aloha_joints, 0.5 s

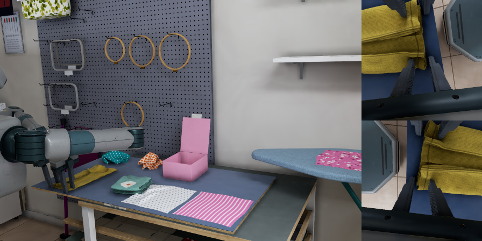R joints 83 23 -94 139 72 -89 30, 391 -39 28, 12 9 -99, 99 -8 12, 32. L joints 91 29 -102 140 73 -80 19, 401 73 28, 12 -9 -99, -99 7 -13, 32. Torso joints 522. Base. Camera -734 -1326 657, 85 49 -20, 49 -87 -4
[1.592, 0.499, -1.786, 2.445, 1.273, -1.388, 0.335, 0.25, 1.450, 0.408, -1.634, 2.425, 1.261, -1.558, 0.523, 0.25, 0.522, 0.000, 0.000, 0.000]

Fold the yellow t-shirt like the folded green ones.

[1.590, 0.499, -1.788, 2.433, 1.275, -1.383, 0.323, 0.17, 1.448, 0.411, -1.637, 2.417, 1.259, -1.556, 0.512, 0.17, 0.522, 0.000, 0.000, 0.000]
